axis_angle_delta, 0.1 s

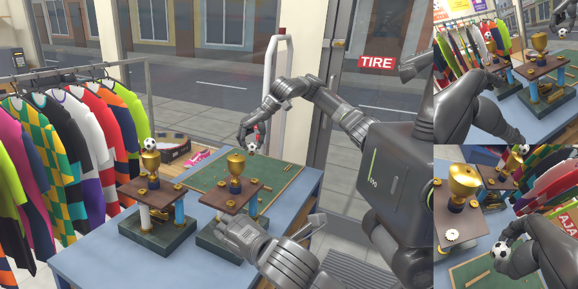R 410 -253 1184, 0 0 -100, 100 8 0, 31, tips 15 21 125, 25 67 126, 6 66 126, -10 43 55, -22 42 50. L 475 173 1138, -10 -56 -82, -64 67 -38, 96, tips 15 12 123, 21 -106 124, 4 -106 125, -13 -107 122, -28 -104 102. Base. Camera 563 691 1606, -3 -91 -40, -100 3 0

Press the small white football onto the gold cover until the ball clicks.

right position: 2.1 4.3 3.9; rotation: 0.00 0.01 -1.00 8.0; gripper: 1.6; thumb: 0.2 2.1 -0.5; index: -0.2 -1.3 -0.4; middle: 0.0 -0.9 -0.3; ring: 0.0 -0.1 0.0; little: 0.0 0.0 0.0
left position: 0.0 0.0 0.0; rotation: -0.92 0.39 -0.02 0.1
base: 0.0 0.0 0.0
